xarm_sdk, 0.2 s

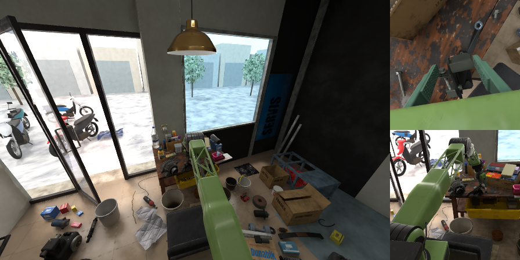R 1156 -238 88, 19 -22 -96, -76 -65 0, 77. Base. Camera 25 161 1019, 84 -34 -43, -37 -93 0
arm.set_servo_cartesian([1156.4, -238.2, 88.0, -179.9, -17.0, -49.4])
arm.set_gripper_position(632)
base.move(0.0, 0.0, 0.0)

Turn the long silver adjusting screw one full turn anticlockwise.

arm.set_servo_cartesian([1157.9, -239.9, 80.0, -179.9, -17.1, -49.4])
arm.set_gripper_position(584)
base.move(0.0, 0.2, 0.0)
